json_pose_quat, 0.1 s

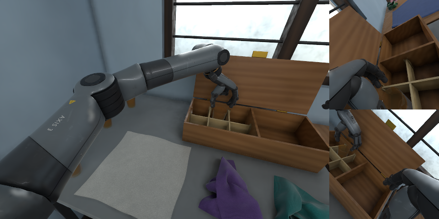R 529 -320 227, -1 0 -100, 99 17 -1, 96, tips 17 -13 122, 29 106 123, 6 107 125, -18 107 121. L 690 -49 120, 0 1 -100, -42 91 1, 58, tips 17 -9 123, 27 -83 125, 6 -83 125, -13 -40 67. Base. Head 17 34. Camera 135 26 439, 79 24 -56, 30 -96 0
{"right": {"position": [0.529, -0.320, 0.227], "rotation": [0.004, -0.644, -0.765, 0.002], "gripper": 0.096, "thumb": [0.017, -0.013, 0.122], "index": [0.029, 0.106, 0.123], "middle": [0.006, 0.107, 0.125], "ring": [-0.018, 0.107, 0.121]}, "left": {"position": [0.690, -0.049, 0.120], "rotation": [0.001, -0.218, 0.976, 0.004], "gripper": 0.058, "thumb": [0.017, -0.009, 0.123], "index": [0.027, -0.083, 0.125], "middle": [0.006, -0.083, 0.125], "ring": [-0.013, -0.040, 0.067]}, "base": [0.000, 0.000, 0.000], "head": [0.301, 0.600]}

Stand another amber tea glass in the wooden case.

{"left": {"position": [0.689, -0.049, 0.126], "index": [0.027, -0.084, 0.125]}}
